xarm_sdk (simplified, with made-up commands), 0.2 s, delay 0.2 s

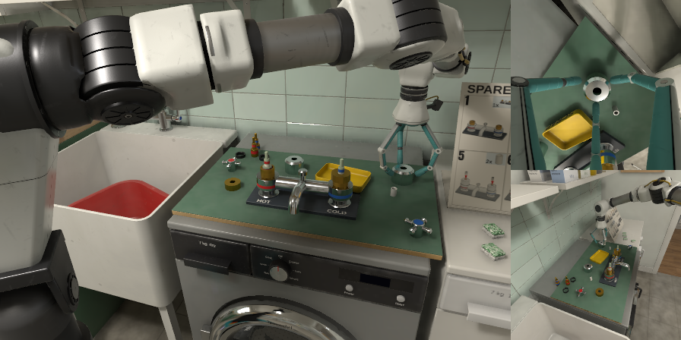R 259 -828 889, 0 0 -100, -92 40 0, 60, tips 0 -37 187, 32 19 188, -32 18 188. Base. Camera -461 -253 1383, 85 -21 -48, -27 -96 -6
arm.set_servo_cartesian([258.8, -828.1, 888.6, 179.9, -0.3, -113.5])
arm.set_gripper_position(294)
arm.move_thumb(0.0, -36.6, 186.5)
arm.move_index(31.7, 18.6, 188.3)
arm.move_middle(-31.7, 18.3, 187.8)
base.move(0.0, 0.0, 0.0)

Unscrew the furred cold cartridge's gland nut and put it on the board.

arm.set_servo_cartesian([250.5, -790.5, 963.5, 179.8, -0.1, -147.1])
arm.set_gripper_position(297)
arm.move_thumb(0.0, -37.4, 185.8)
arm.move_index(31.7, 19.0, 186.2)
arm.move_middle(-32.0, 18.4, 186.4)
